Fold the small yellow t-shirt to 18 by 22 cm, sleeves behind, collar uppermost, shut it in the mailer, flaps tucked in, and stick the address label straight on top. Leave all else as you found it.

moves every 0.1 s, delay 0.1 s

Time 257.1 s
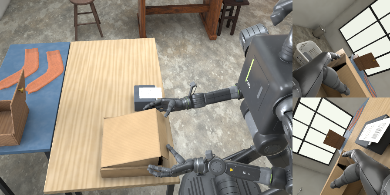C547 R517745456441489420419514557096t517495625i521608623m504614624r487616619l470610598e640742497 L517749399426502567566483573096t511508624i522390622m504386624r487385619l470389597e644744367

R502485502510498501500t499493498m500493501r501492502 L494499498t503504499i499504502m500507501r501507502l502506504e495501496
R501481501510497501500t499496499r501496501l501497502 L494500498l501503502e495501496
R501478501510497501500r500498500 L493499498t501501500r500502501l501503502e494501496
R501482500508498500500m500499500 L495500499m500501500l500501501e496501497
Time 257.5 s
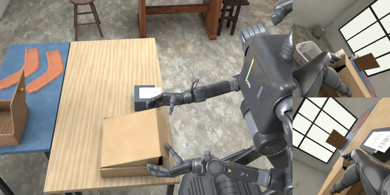C547 R518738456444499417417505556096t515488623i521606624m504607625r488608621l472605602e637739512 L515749399426502567566483573096t514512623i521394624m504392625r487392621l472395602e642744366

Rr500499500 L497500499m500501500r500501500e498500499
R500497499 Lr500501500
L499499499
hold
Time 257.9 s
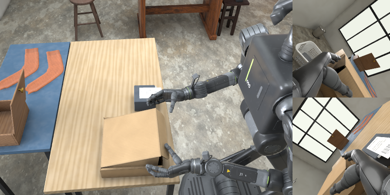C547 R519736456445502417417503555096t515488623i521606624m504607625r488607621l472604602e635738516 L515749398426502567566483573096t515512623i521394624m504393625r487393621l472395602e641744365

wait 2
R498501500 L498500499
R497501499 L497501499
hold
R498500499
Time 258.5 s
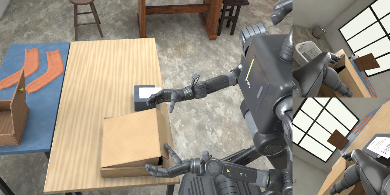C547 R518736456445502417417503555096t515488623i521606624m504607625r488607621l472604602e635738516 L514749398426502567566483573096t515512623i521394624m504393625r487393622l472395602e640744365

L499500499
hold
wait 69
R500498499502499501500t500509501i500495501m500494500r500495500l500497502 L500500499
R500496499504499501500t500514501i500490501m500489500r500489500l500493504 L501500497
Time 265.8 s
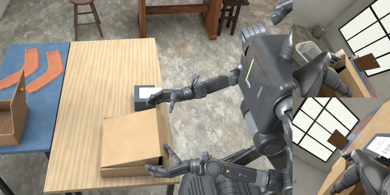C547 R518736456445502417417503555096t515489623i521606624m504607625r488607621l472604602e634738516 L514749398426502567566483573096t515512623i521394624m504393625r487393622l472395602e641744365

R500494499507499501500t500515501i500488501m500487501r500487500l500491504 L502500495
R500492499509498500500t500512500i500487500m500487500r500487500l501491504e489493521 L502499494
R501490497511497500500t500512500i500488500m500488500r500487500l501492503e484490526 L502499494
R501489496512497501500t500512500i501488500m500488500r500487500l500491502e480486530 L502500493
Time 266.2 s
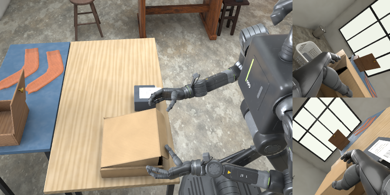C547 R519734456447511416415496553068t515506624i520590625m504590625r488591621l472594607e630735525 L515749396426502567566483573096t515512623i521394624m504393625r487393622l472395602e642744363

R501488495514497502500t500506500i501489500m500489500r500489500l500492501e475483532 L501500492
R501488495516496501500t500504500i500495500m500495500r500495500l500494500e472482531 L500500491500501500500
R501490494516496501500t500499500i499500500m499500500r500497500l500494500e471482528 L500500491500502500500
R501490493517496501500t500507499i500497500m500499500r500499500e470482524 L500500491500503500500
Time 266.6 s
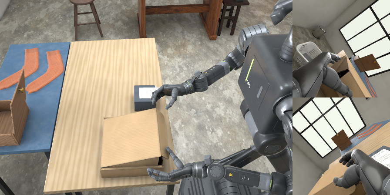C547 R520730454450527418413485547049t515515624i521579625m504579625r488579621l473583609e619728537 L516749393426502568566483573096t515512623i521394624m504393625r487393622l472395602e642743359

R501492492517496501500t499500500i500498500m500498500e471484518 L500500491
R500494491517495501500t500504500i500497500e472486514 L499500490500502500500
R500496491516495502500t500498500i500501500e473489509 L499500491500502500500
R499498490516496502500t500499500i500501500e474492505 L499500492500502500500e500498491
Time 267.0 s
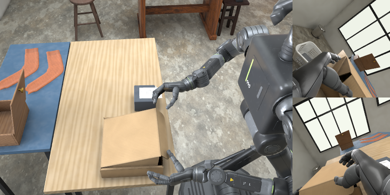C547 R521728452455546423411473537044t515518624i521577625m504578625r488578621l472580609e608722543 L516749390429502570569483571096t515512623i521394624m504393625r487393622l472395602e642742353

R499499489517496501500 L500500494500502500500e501499496
R499499487517496501500 L500500496
R499499486516496501500 L499500498
R500499485516496501500
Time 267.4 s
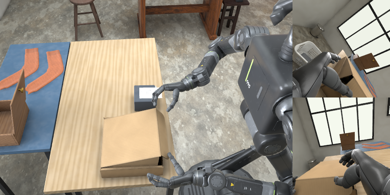C547 R521729447457562434410464524046t515517624i521578625m504578625r488578621l472580609e597721542 L516749388430502572570484569096t515512623i521394624m504393625r487393622l472395602e642742352

R499500484517496501500
R499501483517496501500
R499501482516496501500
R499502482516496501500
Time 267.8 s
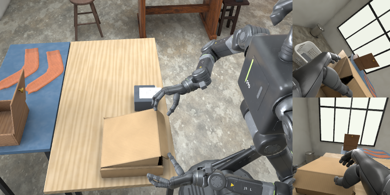C547 R521729442460575448410458510046t515517624i521578625m504578625r488578621l472580609e587724536 L516749388430502572570484569096t515512623i521394624m504393625r487393622l472395602e642742352

R499503482517496501500
R498503482517496502500e474503478
R498503482516496502500
R498505483516496501500
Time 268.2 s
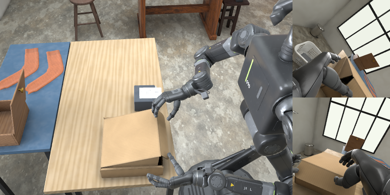C547 R521731435460585465410456494046t515517624i521578625m504578625r488578621l472580609e576726526 L516749388430502572570484569096t515512623i521394624m504393625r487393622l472395602e642742352

R498510484515496501500
R497513485514497501500
R497515488512497501500
R497514490509498500500
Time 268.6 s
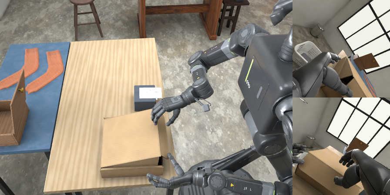C547 R520736429461590481412457481046t515517624i521578625m504578625r488578621l472580609e570727517 L516749388430502571570484569096t515512623i521394624m504393625r487393622l472395602e642742352

R497511492507498500500
R498508494505499500500
R499504497
R500501499501500500500
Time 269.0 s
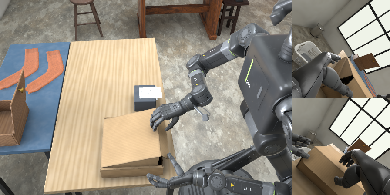C547 R519740426461591489412459475046t515517624i521578625m504578625r488578621l472580609e569728514 L516749388430502572570483569096t515512623i521394624m504393625r487393622l472395602e642742352

hold
R499500501
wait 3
L500499500
R500499501
hold
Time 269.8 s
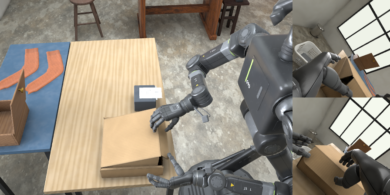C547 R519740427461591489412459475046t515517624i521578625m504578625r488578621l472580609e569728514 L516749388430502572570484569096t515512623i521394624m504393625r487393622l472395602e642742352

L500500501
hold
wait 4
Lt517502499i500502500m500511500r500507501
Lt518502499i501510503m500517501r500517503
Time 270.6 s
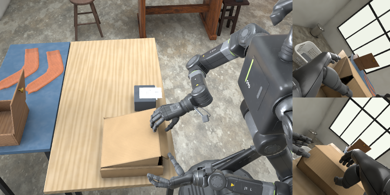C547 R519740427461591489412459475046t515517624i521578625m504578625r488578621l472580609e569728514 L516749388430502572570484569096t515512623i521394624m504394625r487393622l472395602e642742352

Lt517501498i501513503m500517500r500517503
Lt516500498i500513503m500515500r500515501
Lt514500498m500513500r500509499
Lt511500498i500505500m500509500r500506499
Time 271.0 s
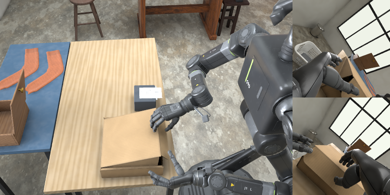C547 R519740427461591489412459475046t515517624i521578625m504578625r488578621l472580609e569728514 L516749388430502572570484569087t540514621i522408628m504415625r487414624l472395602e642742352

Lt515500496r500505498
Lt516499495i500503500r500505498
Lt517499494i500504500
Lt516498493i500504499
